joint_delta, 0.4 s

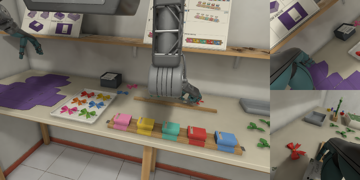R joints -17 7 -3 98 -34 -65 106, 410 -356 39, 34 5 -94, 11 -99 -1, 33, tips 15 14 113, 16 79 114, 6 45 63, -10 43 56. L joints -61 0 58 138 72 -63 -42, 145 475 249, 1 -1 -100, -100 2 -1, 96, tips 15 12 123, 21 -106 124, 4 -106 125, -13 -107 122. Torso joints 527. Base. Camera -491 -363 476, 85 32 -41, 37 -93 5

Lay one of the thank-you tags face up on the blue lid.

R354549561615558537494485t500506499i500494499m500500500r500499500 L501499498499499501499500 T501 B500500500
